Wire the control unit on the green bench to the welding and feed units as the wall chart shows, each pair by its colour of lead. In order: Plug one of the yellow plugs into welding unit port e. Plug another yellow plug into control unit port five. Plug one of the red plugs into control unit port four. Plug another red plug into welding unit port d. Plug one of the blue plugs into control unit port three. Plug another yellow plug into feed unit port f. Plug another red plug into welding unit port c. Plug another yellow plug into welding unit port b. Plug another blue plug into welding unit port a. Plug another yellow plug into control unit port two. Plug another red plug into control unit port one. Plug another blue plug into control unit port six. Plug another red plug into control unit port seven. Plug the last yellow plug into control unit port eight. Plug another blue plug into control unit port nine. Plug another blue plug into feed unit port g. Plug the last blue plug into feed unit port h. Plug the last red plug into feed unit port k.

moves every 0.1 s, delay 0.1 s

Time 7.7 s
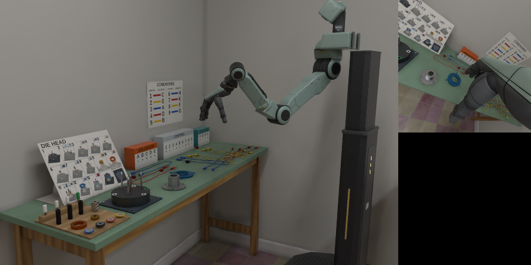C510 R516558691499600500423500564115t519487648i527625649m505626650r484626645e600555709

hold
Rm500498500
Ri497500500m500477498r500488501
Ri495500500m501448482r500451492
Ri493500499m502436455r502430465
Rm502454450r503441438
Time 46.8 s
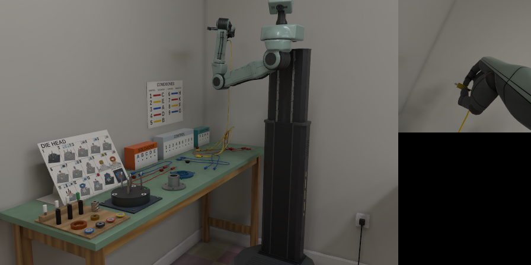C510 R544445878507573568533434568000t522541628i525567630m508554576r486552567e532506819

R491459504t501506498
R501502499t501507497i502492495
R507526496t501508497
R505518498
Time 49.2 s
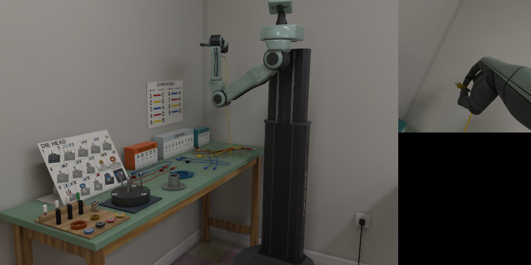C510 R534479864507573568533434568000t523541628i525567630m508554575r486552567e534543796

hold
hold
hold
hold
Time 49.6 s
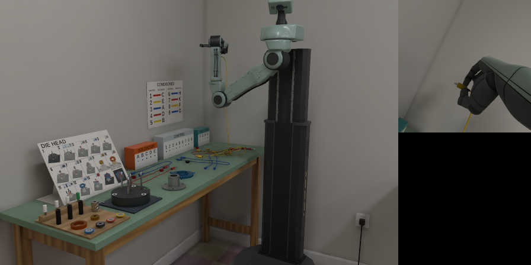C510 R534479864507573568533434568000t523541628i525567630m508554575r486552567e533543796

hold
hold
hold
hold
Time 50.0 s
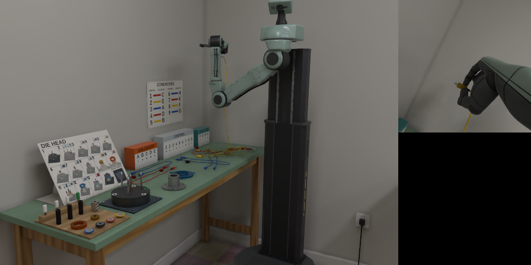C510 R534479864507573568533434568000t523541628i525567630m508554575r486552567e533543796

hold
hold
hold
hold
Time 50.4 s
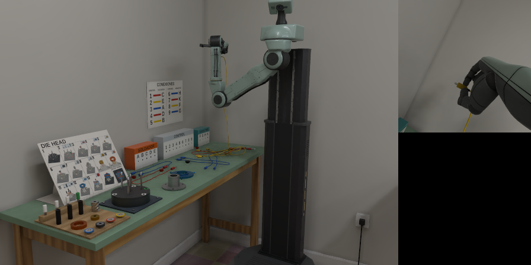C510 R534479864507573568533434568000t523541628i525567630m508554575r486552567e533543796

hold
hold
hold
R502498491
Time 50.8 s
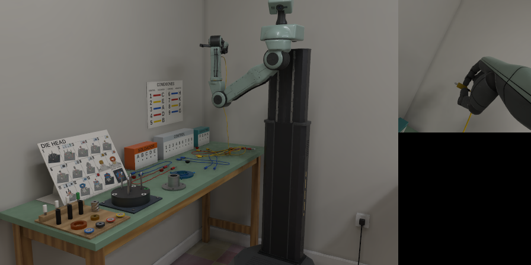C510 R534479864507573568533434568000t523541628i525567630m508554575r486552567e533543796

R503497482
R502496478
R502496477
R502495478
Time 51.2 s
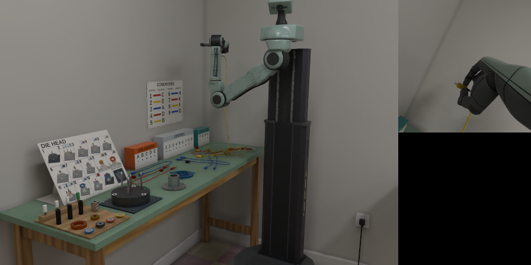C510 R535478856507573568533434568000t523541628i525567630m508554575r486552567e530542791

R502494480
R502493481
R501491481
R500488482
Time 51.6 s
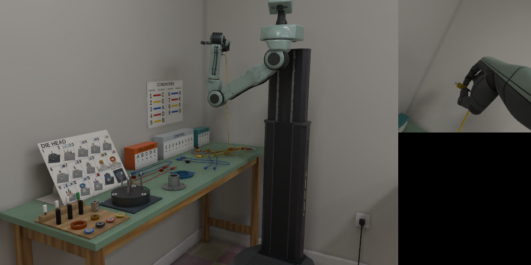C510 R535475847507573568533434568000t523541628i525567630m508554575r486552567e525539785

R500486483
R499484485t500507496i500493496
R498483487t500504498i500496498
R499482488m500500501
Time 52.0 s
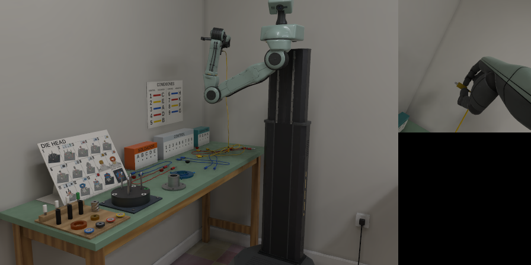C510 R535469840507573568533434568001t523541629i525567630m508554575r486552567e518532781

R499483488
R498484490t500506497i501495497
R498487491i501494497
R500492495t501508496
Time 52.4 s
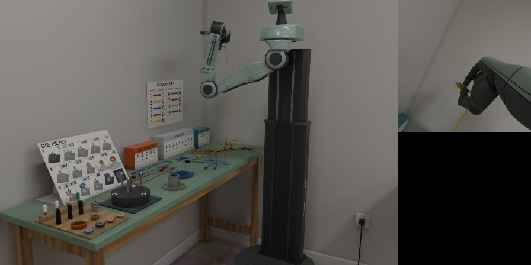C510 R534461835507573568533434568001t522541628i525567630m508554576r486552567e514524777

Ri502492496
Rt501509496
hold
hold
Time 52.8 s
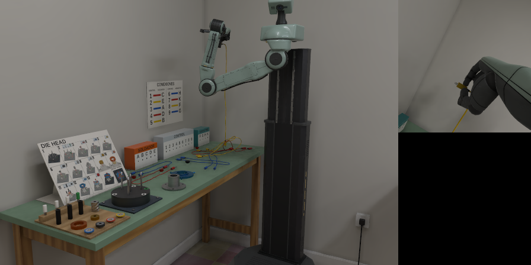C510 R534460834507573568533434568000t522541628i526567631m508554576r486552567e513524777

hold
R502511506
R504523512
R506529516
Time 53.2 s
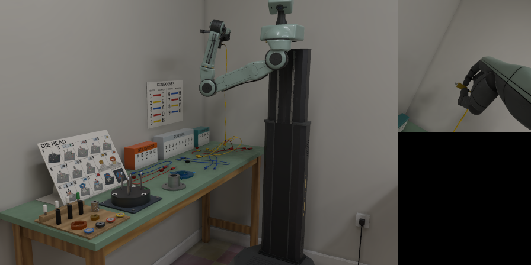C510 R535464836507573568533434568000t522541628i526567631m508554576r486552567e517529779

R506531518
R506530518t501506498i500494497m500500499
R507528519t501503499i500497498
R509525522t501504498i500496497
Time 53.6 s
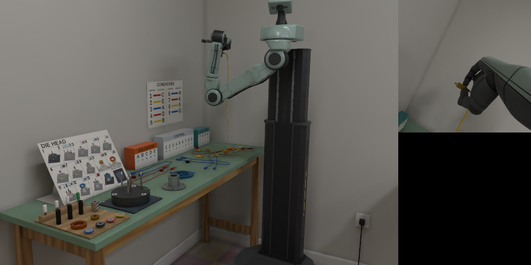C510 R537477844507573568533434568000t522541629i525567631m508554576r486552567e527543785

R511522526
R512519529
R512517530t500505498i501495498
R512515529t500506497i501494497
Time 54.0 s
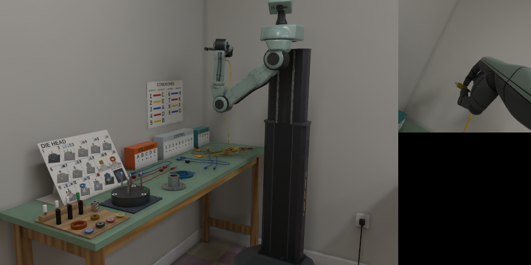C510 R542486856507573568533434568001t523541628i525567630m508554575r486552567e539551793

R512514529t500507497i501493497
R512514529t501508497i501492496
R513514530i502492495
R513514530
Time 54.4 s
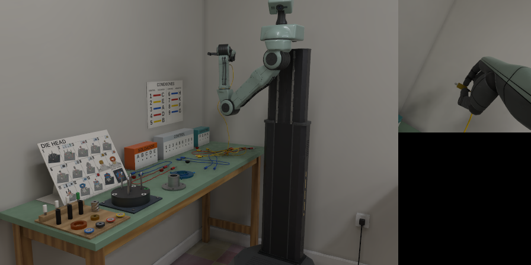C510 R547493869507574567533435568000t522541628i525567631m508554575r486552567e550557799

R513514530
R512514530t501508496
R512514530
R512514528
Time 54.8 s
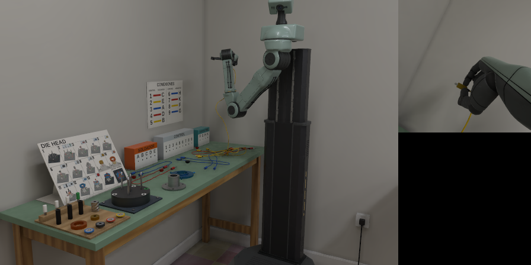C510 R553500883507574567533435568000t522541628i525567630m508554575r486552567e560560803

R511512526
R509510521
R507507515
R503504508t501507497i501493496
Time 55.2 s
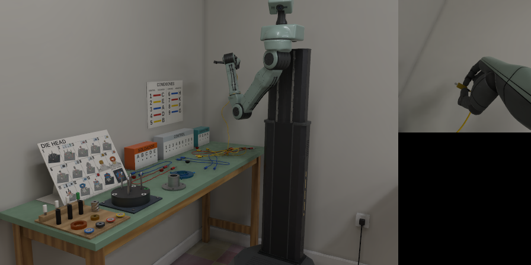C510 R557505894507574567533435568000t522541628i525567630m508554575r486552567e567562805

Rt501504498i500496497
Rt501503499i500496498m500500501
R500499499
Rr501499501
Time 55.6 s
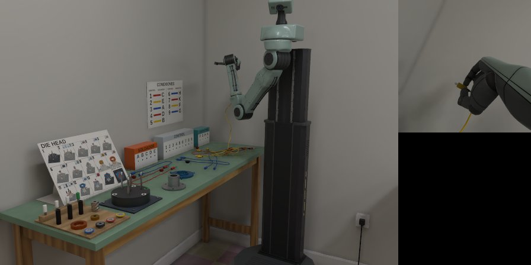C510 R558505895507573568533434568001t523541628i525567630m508554576r486552567e567563805

hold
hold
hold
hold
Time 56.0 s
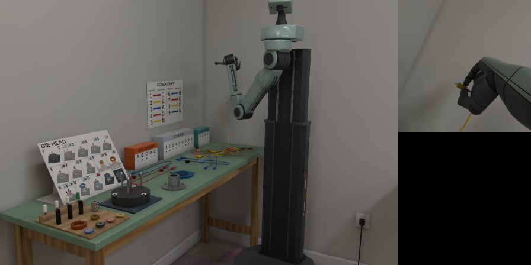C510 R558505895507573568533434568001t523541628i525567631m508554576r487551568e567563805

hold
hold
hold
hold
